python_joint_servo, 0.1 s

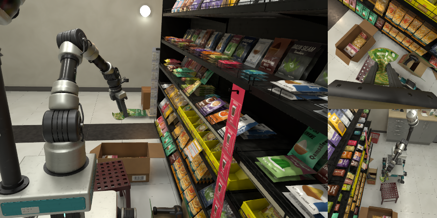R joints -2 39 -25 93 5 38 41, 574 -222 760, 15 -26 -95, -88 -48 0, 33. Torso joints 15. Camera -768 -196 1311, 92 -19 -35, -18 -98 6
arm.servo_j([-0.029, 0.676, -0.438, 1.625, 0.091, 0.664, 0.711])
arm.gripper.move(0.033)
torso.move(0.015)

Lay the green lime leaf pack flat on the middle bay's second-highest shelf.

arm.servo_j([-0.024, 0.586, -0.494, 1.606, 0.050, 0.748, 0.707])
arm.gripper.move(0.032)
